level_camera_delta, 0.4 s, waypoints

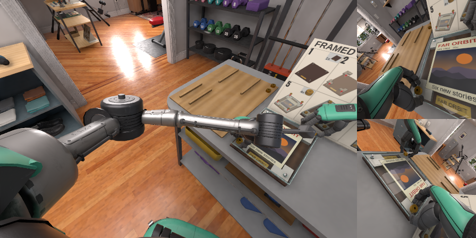R 478 453 314, -1 100 0, -88 0 48, 29, tips 15 25 124, 24 69 126, 6 69 125, -10 41 66, -22 39 59. L 205 453 287, 1 100 -1, -6 -1 -100, 29, tips 15 -25 124, 24 -69 125, 6 -69 126, -10 -40 66, -22 -39 59. Base. Head 19 42. Camera 1296, -3 75 66, 100 4 0

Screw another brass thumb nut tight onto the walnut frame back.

R499500500500489500501t500500500i500499500m500500500r500500500l501500499 L499501499500488502499t500500500r500500500l500500500 B500500500 E500499
